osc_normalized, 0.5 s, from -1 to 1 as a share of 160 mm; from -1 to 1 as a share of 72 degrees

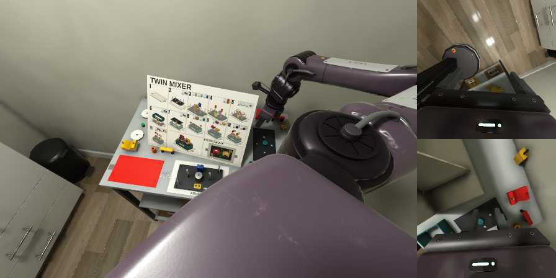R 282 -560 105, 18 1 -98, 19 -98 3, 36. L 338 300 193, 0 1 -100, 100 0 0, 110. Base. Head -46 56. Camera 103 -53 687, 39 -41 -83, -72 -69 0

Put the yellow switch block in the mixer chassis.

[0.297, -0.216, -0.045, -0.009, -0.046, -0.279, 0.34, 0.000, -0.002, 0.001, 0.000, 0.000, 0.000, -1.00, 0.000, 0.000, 0.000, 0.000, 0.000]
